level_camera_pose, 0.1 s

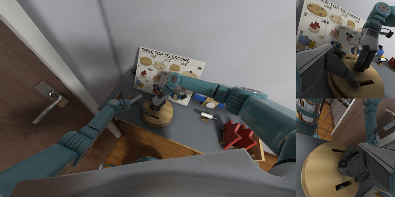R 61 594 326, 0 100 0, -89 0 -45, 24, tips 14 27 124, 25 66 125, 6 66 125. L 13 597 341, 85 45 -28, -35 8 -94, 96, tips 18 9 123, 24 -106 124, 7 -106 125. Base. Camera 654, 0 83 56, 100 0 0
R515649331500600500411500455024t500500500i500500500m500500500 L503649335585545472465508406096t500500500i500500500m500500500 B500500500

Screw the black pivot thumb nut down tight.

R515649331500600500400500496010t504515496i498491498m500495498 L503650335585545472465507406096t496498500m497501501
